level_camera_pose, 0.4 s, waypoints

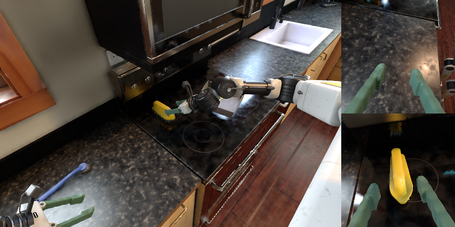R -18 647 729, -58 62 54, 68 0 73, 70. L -305 605 235, 51 67 54, 72 0 -69, 46. Camera 759, -4 68 73, 100 5 0
R495662432442562554568500573070 L424651309551567554572500431046

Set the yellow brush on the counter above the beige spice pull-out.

R482671445443562554569500573070
